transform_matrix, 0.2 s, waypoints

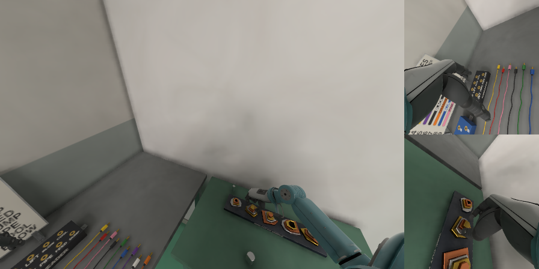R 362 -429 58, 3 0 -100, 96 29 3, 16, tips 15 25 124, 15 69 126, 7 44 68. L 409 341 257, 0 0 -100, -100 0 0, 96, tips 15 12 123, 21 -106 124, 4 -106 125. Base. Head -25 30. Camera 108 -38 690, 79 -37 -50, -42 -91 0
right matrix: -0.294 0.955 0.032 0.362 0.956 0.295 -0.002 -0.429 -0.012 0.030 -0.999 0.058; gripper: 0.016; thumb: 0.015 0.025 0.124; index: 0.015 0.069 0.126; middle: 0.007 0.044 0.068
left matrix: 0.000 -1.000 0.000 0.409 -1.000 0.000 0.000 0.341 0.000 0.000 -1.000 0.257; gripper: 0.096; thumb: 0.015 0.012 0.123; index: 0.021 -0.106 0.124; middle: 0.004 -0.106 0.125
base: 0.000 0.000 0.000
head: -0.435 0.523

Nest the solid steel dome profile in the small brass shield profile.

right matrix: -0.306 0.952 0.032 0.362 0.952 0.306 -0.003 -0.429 -0.013 0.029 -0.999 0.066; gripper: 0.025; thumb: 0.015 0.017 0.124; index: 0.015 0.076 0.126; middle: 0.006 0.043 0.073
left matrix: -0.001 -1.000 0.000 0.409 -1.000 0.001 0.000 0.341 0.000 0.000 -1.000 0.257
base: 0.000 0.000 0.001
head: -0.433 0.525
